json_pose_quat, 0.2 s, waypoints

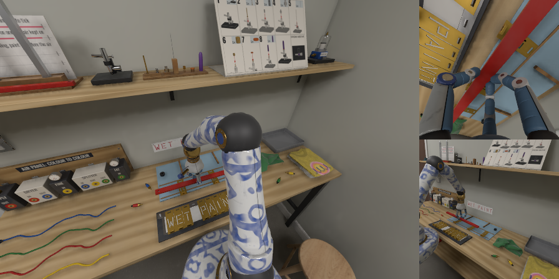R 482 23 943, 0 -4 -100, 100 4 0, 17, tips 0 -27 147, 5 8 144, -10 8 142. Base. Camera 21 121 1577, 73 -27 -62, -35 -94 0
{"arm": {"position": [0.482, 0.023, 0.943], "rotation": [0.015, 0.692, 0.722, -0.015], "gripper": 0.017, "thumb": [0.000, -0.027, 0.147], "index": [0.005, 0.008, 0.144], "middle": [-0.010, 0.008, 0.142]}, "base": [0.000, 0.000, 0.000]}

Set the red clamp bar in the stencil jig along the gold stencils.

{"arm": {"position": [0.440, 0.033, 0.936], "rotation": [0.020, 0.688, 0.725, -0.027], "gripper": 0.002, "thumb": [0.000, -0.015, 0.142], "index": [0.002, -0.002, 0.140], "middle": [-0.008, 0.004, 0.141]}}
